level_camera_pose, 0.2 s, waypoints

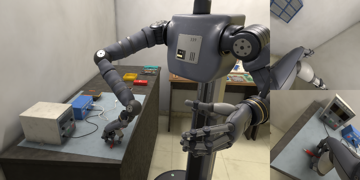R -121 600 739, -1 100 -5, -98 0 20, 6, tips 18 32 106, 18 62 108, 6 43 74, -10 40 66, -22 39 59. L 114 224 356, -96 5 28, 27 -16 95, 96, tips 15 12 123, 21 -106 124, 4 -106 125, -13 -107 122, -28 -104 102. Base. Camera 603, -1 39 92, 100 2 0
R470650435499600495402500520006t500500500i500500500m500500500r500500500l500500500 L528556339404505528527484595096t500500500i500500500m500500500r500500500l500500500 B500500500

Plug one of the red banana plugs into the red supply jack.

R470652435499600495402500520000t500504500i501495500r500500499 L529556339
